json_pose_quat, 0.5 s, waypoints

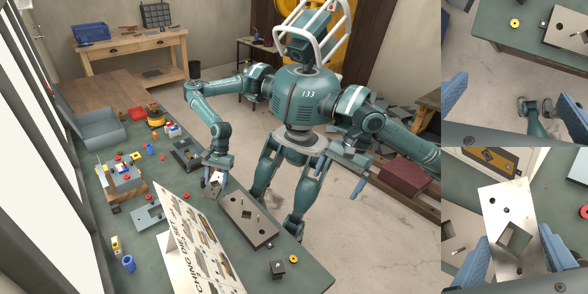R 524 -72 118, 35 13 -93, 35 -94 0, 58. L 386 294 251, 30 -6 -95, -19 -98 0, 110. Base. Camera 982 381 788, -58 -54 -61, -66 75 -3
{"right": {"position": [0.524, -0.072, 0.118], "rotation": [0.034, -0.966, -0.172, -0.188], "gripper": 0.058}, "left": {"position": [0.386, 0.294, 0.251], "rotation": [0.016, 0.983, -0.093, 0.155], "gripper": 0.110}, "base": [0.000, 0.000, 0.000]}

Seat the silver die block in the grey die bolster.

{"right": {"position": [0.513, 0.013, 0.133], "rotation": [0.089, -0.873, -0.446, -0.176], "gripper": 0.048}, "left": {"position": [0.385, 0.294, 0.252], "rotation": [0.017, 0.983, -0.093, 0.155]}}
